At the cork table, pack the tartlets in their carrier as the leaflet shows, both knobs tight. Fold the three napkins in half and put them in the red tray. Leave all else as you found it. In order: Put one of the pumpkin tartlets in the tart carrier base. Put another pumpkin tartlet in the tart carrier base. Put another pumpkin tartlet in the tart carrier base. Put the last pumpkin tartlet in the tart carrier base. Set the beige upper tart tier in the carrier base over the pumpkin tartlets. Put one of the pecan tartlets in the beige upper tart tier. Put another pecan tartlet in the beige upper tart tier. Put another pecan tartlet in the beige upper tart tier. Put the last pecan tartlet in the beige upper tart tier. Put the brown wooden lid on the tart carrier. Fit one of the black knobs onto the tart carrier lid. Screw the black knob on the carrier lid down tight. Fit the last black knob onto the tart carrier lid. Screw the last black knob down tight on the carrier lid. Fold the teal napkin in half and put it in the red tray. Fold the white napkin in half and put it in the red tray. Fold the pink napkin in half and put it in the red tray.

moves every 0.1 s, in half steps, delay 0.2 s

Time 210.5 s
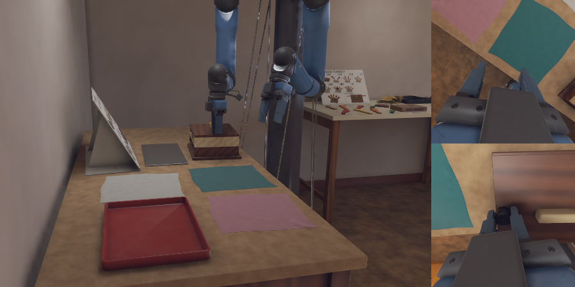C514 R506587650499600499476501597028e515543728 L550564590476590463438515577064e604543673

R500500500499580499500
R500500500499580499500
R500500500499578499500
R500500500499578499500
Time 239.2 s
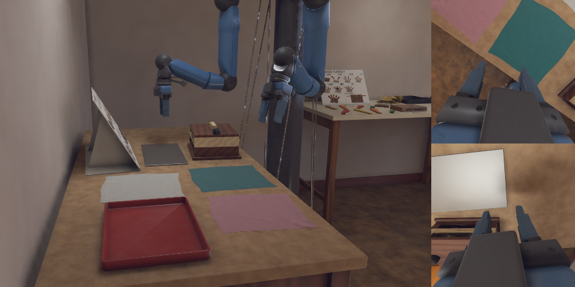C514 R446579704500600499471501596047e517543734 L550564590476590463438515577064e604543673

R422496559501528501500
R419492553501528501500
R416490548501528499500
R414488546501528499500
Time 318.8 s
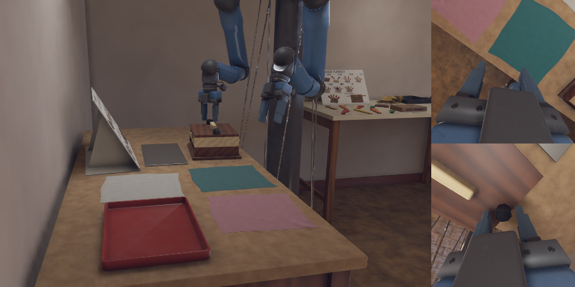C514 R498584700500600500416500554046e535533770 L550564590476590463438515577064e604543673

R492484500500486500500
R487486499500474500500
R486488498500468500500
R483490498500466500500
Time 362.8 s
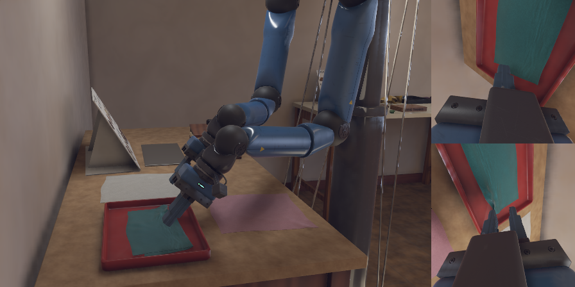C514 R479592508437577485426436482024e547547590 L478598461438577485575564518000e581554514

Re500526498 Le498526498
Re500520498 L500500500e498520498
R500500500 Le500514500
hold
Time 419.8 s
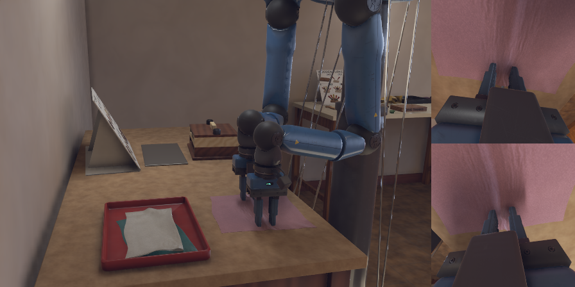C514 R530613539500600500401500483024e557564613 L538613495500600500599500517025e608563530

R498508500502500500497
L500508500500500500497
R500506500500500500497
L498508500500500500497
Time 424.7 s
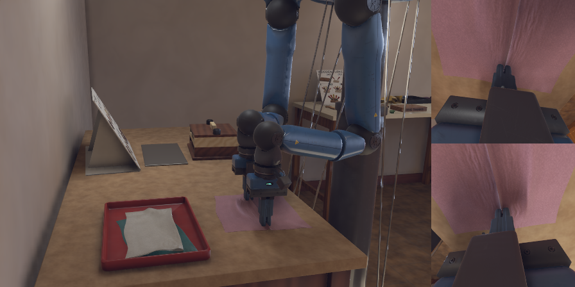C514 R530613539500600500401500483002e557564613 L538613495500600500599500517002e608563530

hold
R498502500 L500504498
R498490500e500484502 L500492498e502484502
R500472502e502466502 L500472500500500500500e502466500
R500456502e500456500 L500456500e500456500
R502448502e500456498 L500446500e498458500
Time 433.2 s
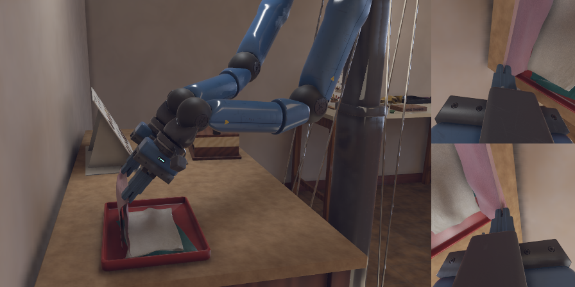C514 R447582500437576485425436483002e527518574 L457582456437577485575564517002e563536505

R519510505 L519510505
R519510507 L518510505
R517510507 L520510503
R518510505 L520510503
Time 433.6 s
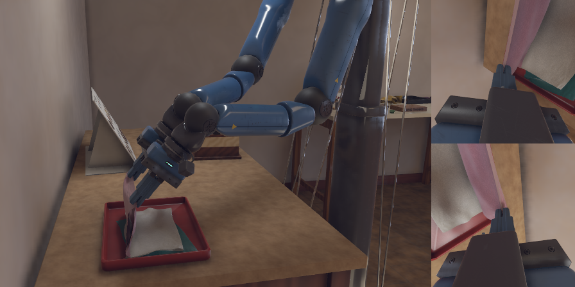C514 R451585501437576485426436483002e530521575 L461584457437576485574565517002e567538507

R519510505 L518510503
R519510505 L519510505
R518510505 L519510505
R517510507 L518510503
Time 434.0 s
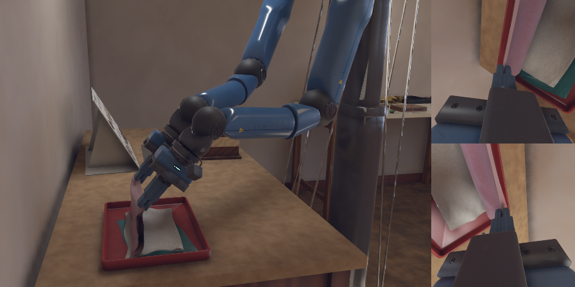C514 R455587502437576485426436483002e532523577 L465587458437576485574564517002e570539508

R517512507 L518512503
R518512505 L518512505
R518514505 L518512505
R518514505 L518514503
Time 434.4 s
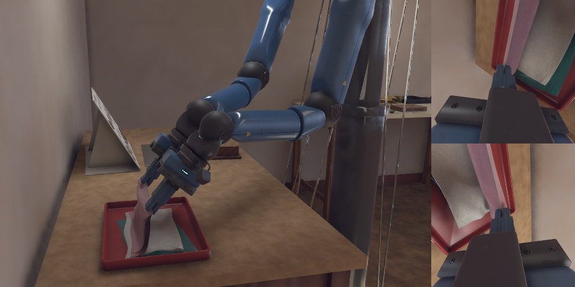C514 R459589503437576484426436483002e535525579 L469589459437576486574564517002e574540510

R516512504 L516514502
R516512504 L516514502
R515514506 L518512503
R517514507 L518512505
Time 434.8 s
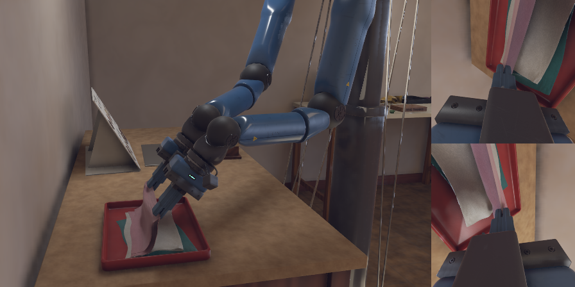C514 R463592504437576485426435483002e537527580 L473592460437576485574565517002e577541512

R518514505 L516512504
R516514504 L516514502
R516514504 L516514502
R518514505 L516514502
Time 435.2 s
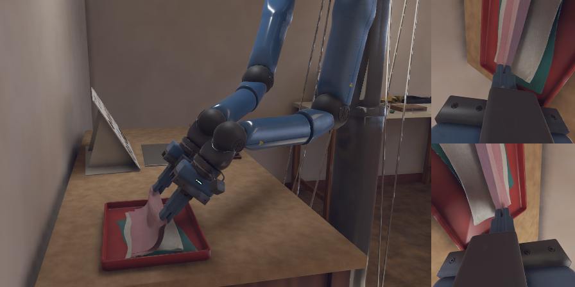C514 R466596505437576485426436483002e539528582 L477595461437576485574564517002e580542514

R517514507 L516512504
R515512506 L518512505
R516512504 L518512503
R518512505 L516514502
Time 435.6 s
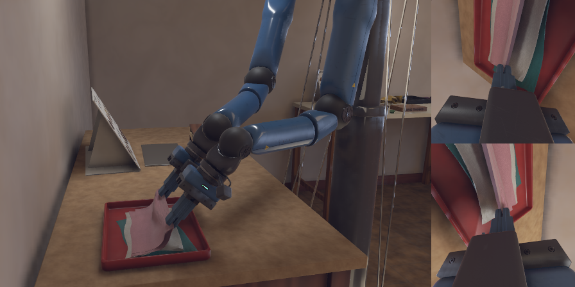C514 R470599506437576485426436483002e541530583 L480599462437576486574564517002e582542515

R518514505 L516514502
R516514504 L516514502
R514512504 L516512502
R512510504 L514510504
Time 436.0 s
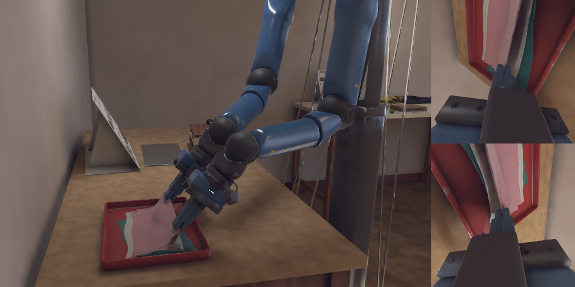C514 R474602506437576485426435483002e542531584 L484602462437576486574564517002e585543517

R510510503 L510508503
R508506503 L508506501
R506504503 L506504501
hold
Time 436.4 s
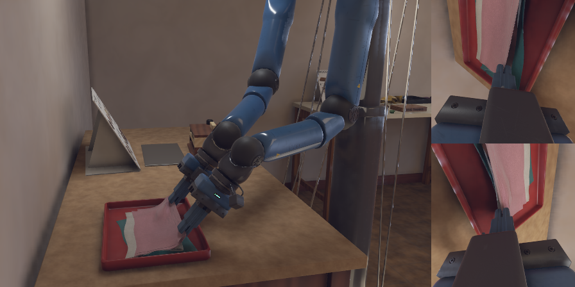C514 R476604507437576485426435483002e543531584 L487604463437576485574565517002e587543518

hold
hold
R504498501502502500520 L504498499500498500520
R506498501 L506498499
R506498503 L508500501
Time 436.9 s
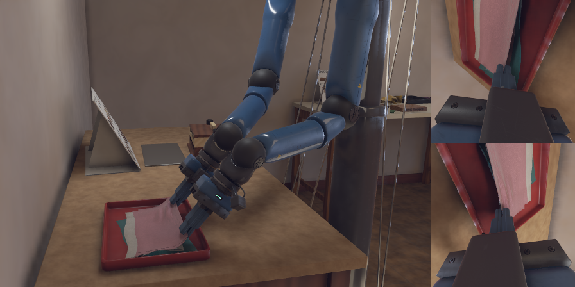C514 R477605507437576485426436483002e544531585 L487605463437576485574564517002e587543518

R506500503 L506500501
R508498501 L506500501
R506498501 L506498501
hold
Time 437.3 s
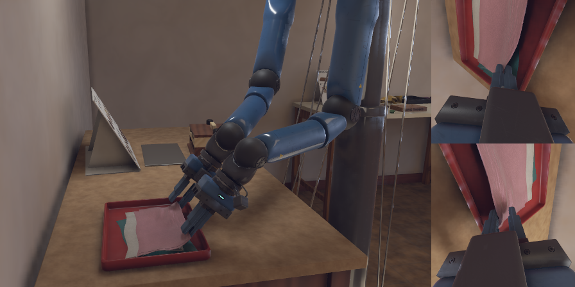C514 R478605508437577486425436483022e544532585 L489605463437576485574564518011e588543519

R502500500 L502500502
hold
hold
hold
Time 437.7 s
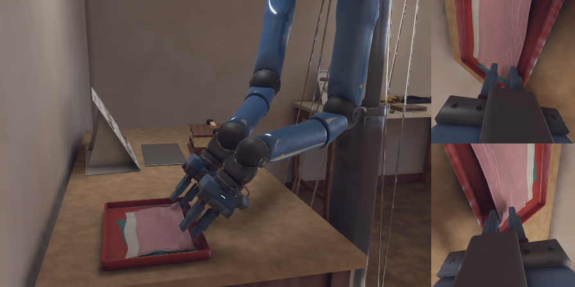C514 R479605508437576486425436483022e545532585 L489605464437576485574564518022e589543519

R502496500 L504496501
R506494501500498500500 L506494501498502500500
R510490503 L510490501
R512486504 L512486504
R516482502 L514484504
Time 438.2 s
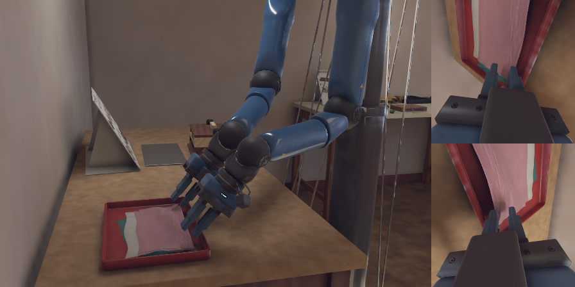C514 R480604508437577485426436482022e545532586 L490604464437576485574565517022e590543520

R518482505 L516482504
R518478505 L519478505
R518476505 L519476505
R518476505 L518474505
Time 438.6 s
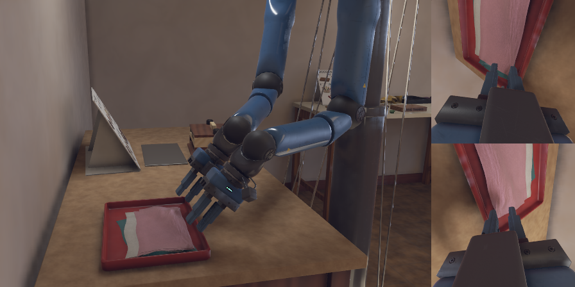C514 R483600509437577485426436482022e548534589 L494600465437576485575564517022e592543522

R516474502 L516474504
R516474504 L514476502
R514476504 L514478502
R510480501 L512480504
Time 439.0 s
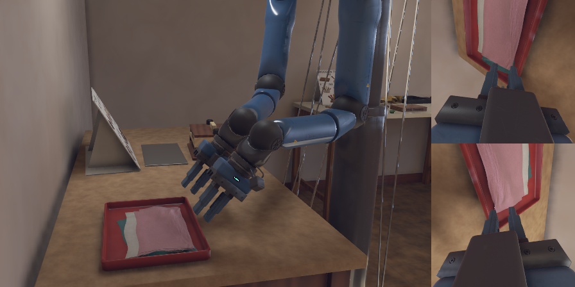C514 R487594510437576485426436482022e550536592 L497594466437576485575565517022e596543524

R508484501 L508482503
R508488503 L506488501
R506492501 L506492501
R502496500
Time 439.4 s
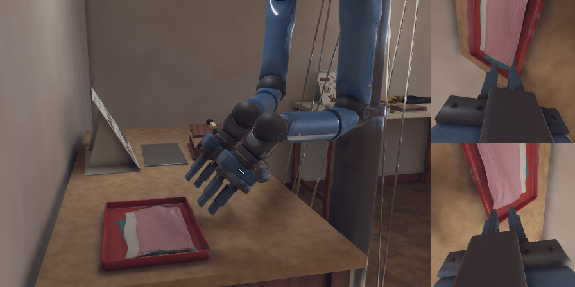C514 R489590510437577485426436482022e551537594 L500590466437576485575565517022e598543526

L500498500
hold
hold
R503492510500500498540 L504496503500500498540
R505484523500500498540 L506492503500500498540
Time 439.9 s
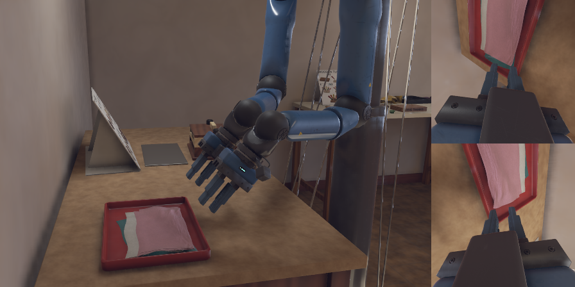C514 R490590510437576485426436482022e552537594 L500590466437576485575565517022e598543526

R505476535501500496540 L509488505503500496540
R508472544501500494540 L513486508503500494540
R506468553501500492540 L515482508501500492540
R507468564503500492540 L515480508501500490540
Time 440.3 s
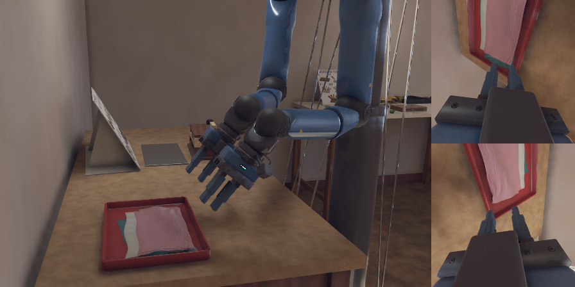C514 R490587515439578486424437482040e553539599 L501588467439578486576563518022e598543527

R506470570503500492500 L515478508503500490540
R503476573503500492500 L517478511503500492531
R501484575501502490500 L517478511501498492500
R501488575501502490500 L517478511501500490500
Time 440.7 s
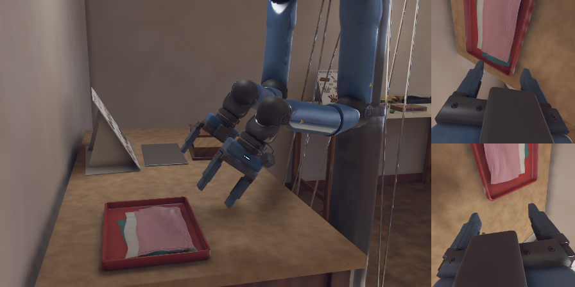C514 R492580528444581486421442481094e555542609 L505584469444582487580558519077e599543527

R501490575503500492500 L515478508503500490500
R501492577503500492500 L515480508503500490500
R499492575503500492500 L517480509501500490500
R499492575503500492500 L517478509501500492500
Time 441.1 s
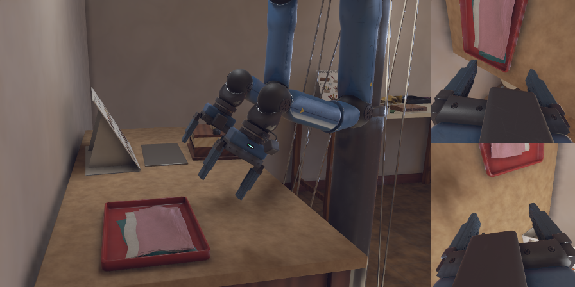C514 R492577545449585488417448480094e559543621 L508579471449585488583552520094e599543527

R500492567501500492500 L515480508503500492500
R502494557501500494500 L513484508503500492500
R500496544503502494500 L509488505
R499496532 L506492503501500496500
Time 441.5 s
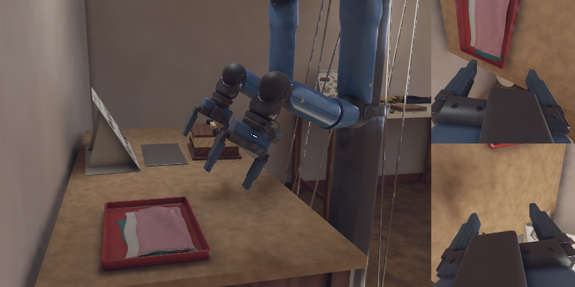C514 R492575561455589489414454479094e565543629 L512575473455589489586546521094e599543527

R500496516
L500498500
hold
hold
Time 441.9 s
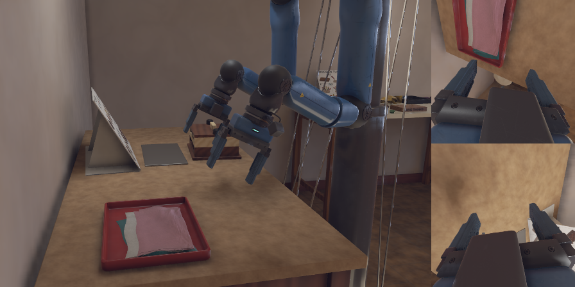C514 R492574568457590490413456480094e567543632 L513573473458590490588543521094e598543526

R500500500
hold
hold
hold
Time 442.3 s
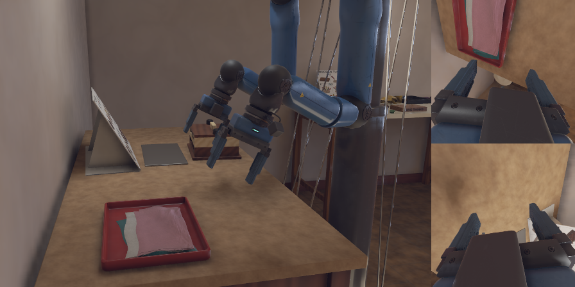C514 R492574568457590490413456480094e567543632 L513573474458590490588543521094e598543526

hold
hold
hold
hold
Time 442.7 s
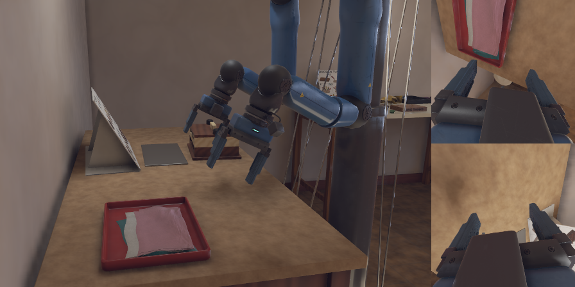C514 R492574568457590490413456480094e567543632 L513573474458590490588543521094e598543526

done
